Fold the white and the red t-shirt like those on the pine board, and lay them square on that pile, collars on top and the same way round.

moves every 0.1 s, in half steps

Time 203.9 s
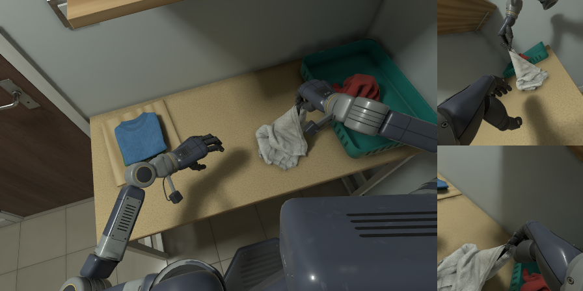C562 R547666367488596526460471587000t510554618i518549623m502561627r488551621l473552610e639645316 L479689339537589525430545445064t515491624i521412626m504412625r487412621l473411609e410664244

R505536527494500497500 L528498494489482513500t500494500i500503500m500503500r500503500l500502500
R504536528495500498500 L532496492489482513500t500503500m500502500
R502536529495500498500 L532496492489482513500t500501500m500504500r500503500l500502500
R500536530494500497500 L535498493489484513500t500501500i500499500m500501500
R501536531494500497500 L535498493488484511500t500494500i500501500m500501500r500503500l500503500e497436557
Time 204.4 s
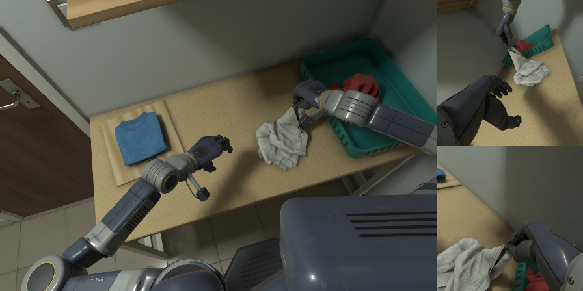C562 R547676375491598520459478589000t510554618i518549623m502561627r488551621l473552610e637649318 L487689337521596520435529429059t515489624i521415626m504416625r487416621l472414609e405644253

R500536530494500497500e490504510 L533498493488482511500t500499500i500502500m500502500l500502500e506460561
R499534528495500498500e488502511 L532498496489482513500t500499500i500504500m500503500r500502500l500502500e511484562
R499534528496500497500 L530498497490484510500i500504500e513496557
R497534529496500497500 L529498498492486507500t500495500i500501500m500501500r500501500e513502550
R496532527 L529498498493486504500t499500500i500502500m500501500e518502549
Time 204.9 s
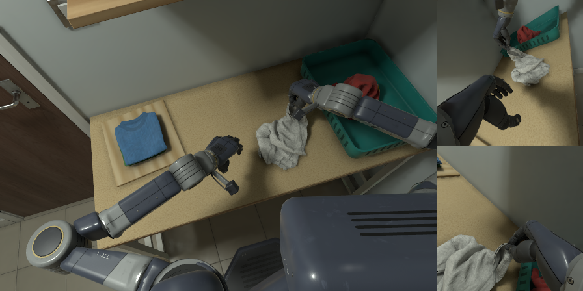C562 R547687384494599515459484590000t510554618i518549623m502561627r488551621l473552610e633651321 L495689337509599513445515418053t515486624i521418626m504418625r487418621l473417609e408639269

R496532527497500499500 L529498498495488503500t500496500m500502500r500501500
R497532529497500499500 L530498497495488503500t500502500m500501500
R497532529497500499500 L530500497493488504500m500501500l500501500
R496532530497500499500 L531500499493488504500
R497532531497500499500 L532498501493488504500t500501500i500501500r500501500
